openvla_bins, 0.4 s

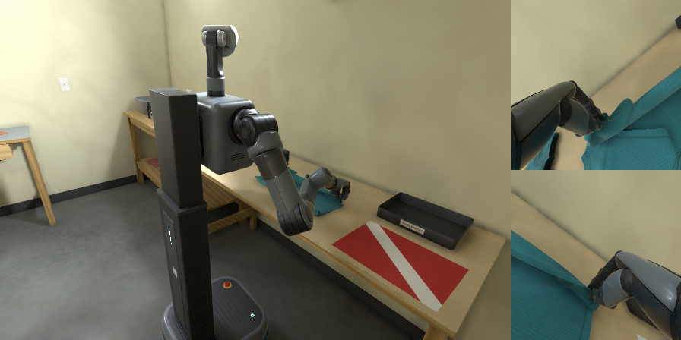R 394 122 1256, 26 78 56, 77 -52 37, 0, tips 16 37 124, 24 49 125, 6 50 125, -13 48 121. L 165 -26 1474, 27 78 56, -77 52 -36, 0, tips 15 -38 124, 24 -49 124, 6 -51 125, -13 -47 121. Base. Camera 1448, 2 -92 -40

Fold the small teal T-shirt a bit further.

123 131 126 133 131 123 0 128 128 128 128 128 128 128 128 128 128 128 128 110 147 123 132 131 122 0 128 128 128 128 128 128 128 128 128 128 128 128 128 128 128
